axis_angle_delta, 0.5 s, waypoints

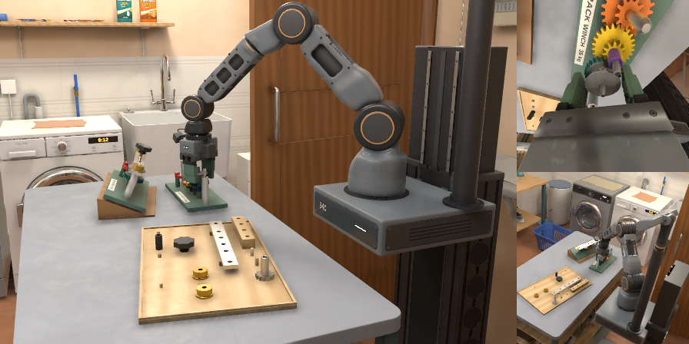R 424 -305 79, 0 0 -100, -86 -51 0, 55. Base. Camera 804 1060 439, -36 -90 -24, -93 38 0

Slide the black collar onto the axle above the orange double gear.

position: 1.3 2.2 5.2
base: 0.0 0.0 0.0
